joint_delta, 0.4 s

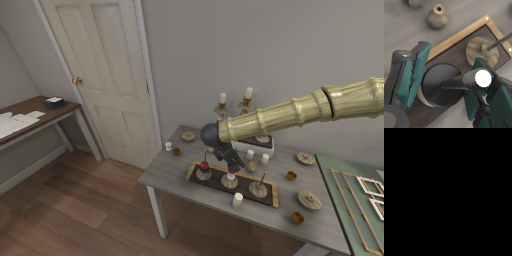R joints 116 20 59 118 -96 -90 -31, 656 -60 164, 32 -48 -82, -84 -55 0, 52. Torso joints 609. Base. Camera 136 20 694, 79 19 -58, 23 -97 0

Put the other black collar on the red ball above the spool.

R500502501501501504499520 B500500500
